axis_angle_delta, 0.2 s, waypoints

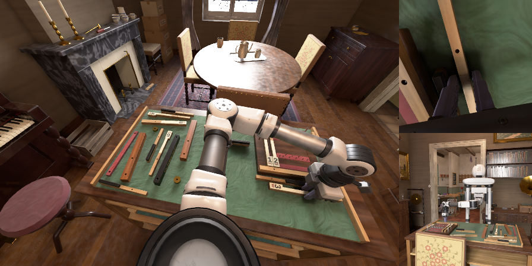R 444 -404 35, 0 0 -100, -98 21 0, 21. Base. Head -1 47. Camera 249 -2 581, 68 -1 -74, -2 -100 0

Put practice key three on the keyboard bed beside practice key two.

position: 0.0 0.1 -0.2; rotation: -0.92 0.03 -0.38 0.1
base: 0.0 0.0 0.0
head: 0.1 -0.1
